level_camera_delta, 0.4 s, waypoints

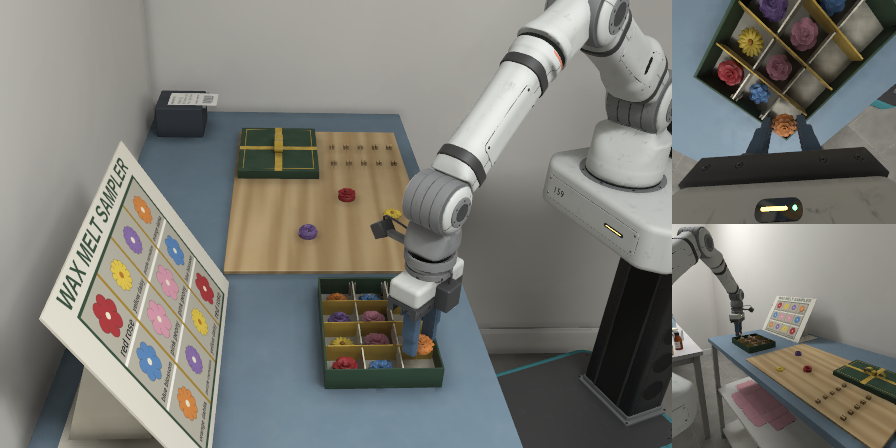R 147 657 786, 1 100 1, 66 -1 75, 35. Base. Camera 721, 2 51 86, 100 -4 0

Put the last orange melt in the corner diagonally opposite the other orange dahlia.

R500506502500499499497
